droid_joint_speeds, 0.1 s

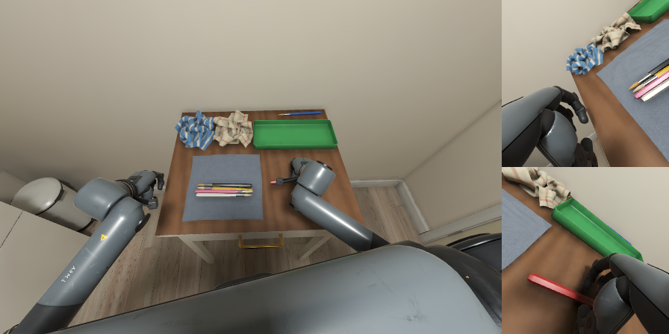R joints -14 38 -30 122 -8 -69 61, 439 -251 807, -1 -1 -100, 95 -31 0, 12, tips 17 27 108, 26 66 110, 6 44 74, -13 40 66. L joints -9 42 -26 129 13 -66 33, 456 210 861, 0 1 -100, -98 18 0, 12, tips 18 -27 107, 26 -66 109, 6 -44 75, -13 -40 66. Torso joints 696. Base. Head -13 56. Camera 119 -16 1438, 54 -12 -83, -22 -98 0

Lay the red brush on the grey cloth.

[0.00, -0.01, -0.01, -0.05, -0.02, 0.04, 0.01, 0.88, 0.000, 0.000, 0.000, 0.000, 0.000, 0.000, 0.000, 0.000, 0.000, 0.000, 0.000, 0.000, 0.00, 0.00, 0.00, 0.00, 0.00, 0.00, 0.00, 0.88, 0.000, 0.000, 0.000, 0.000, 0.000, 0.000, 0.000, 0.000, 0.000, 0.000, 0.000, 0.000, 0.000, 0.000, 0.000, 0.00, 0.00, 0.00]
